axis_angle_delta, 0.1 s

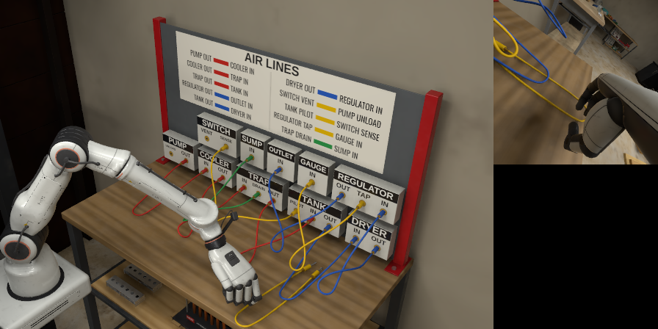R 408 -544 36, 0 0 -100, -12 -99 0, 17, tips 24 39 155, 24 94 157, 9 62 106, -14 57 94, -30 55 85. Base. Camera -508 -1279 1251, 67 52 -53, 62 -79 0

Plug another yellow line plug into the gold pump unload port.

position: 0.1 0.0 0.0; rotation: -0.96 -0.19 -0.22 0.1; gripper: 1.8; thumb: 0.0 0.0 0.0; index: 0.0 0.0 0.0; middle: 0.0 0.0 0.0; ring: 0.0 0.0 0.0; little: 0.0 0.1 -0.1
base: 0.0 0.0 0.0
